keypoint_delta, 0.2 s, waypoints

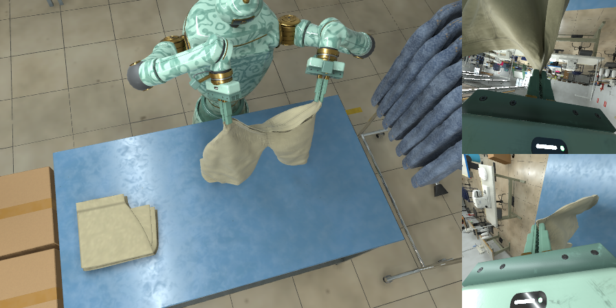R 42 951 557, 17 76 -63, -59 58 56, 3. L 336 950 644, -14 53 -84, 99 0 -16, 3. Base. Camera 1497, 5 91 42, 100 -6 0

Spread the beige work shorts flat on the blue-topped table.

R500500500502497498497502503 L500500501496499500505499498 B500500500
